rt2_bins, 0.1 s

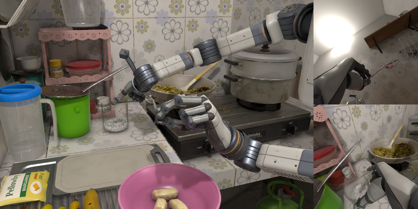R 524 -442 133, 53 -53 -67, -71 -70 0, 72, tips 15 -12 123, 16 106 124, 6 44 74, -10 40 66, -21 39 59. L 533 25 249, 99 -13 -1, -2 -10 -99, 0, tips 15 -40 125, 24 -54 125, 6 -53 125, -10 -43 56, -22 -41 51. Camera 686 485 455, -28 -89 -35, -96 30 0

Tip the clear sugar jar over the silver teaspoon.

0 128 128 128 128 128 128 0 128 122 124 130 134 124 127 146 142 127 137 144 128 130 139 128 128 128 128 128 128 255 128 128 128 128 128 128 128 128 128 128 128 128 128 128 128
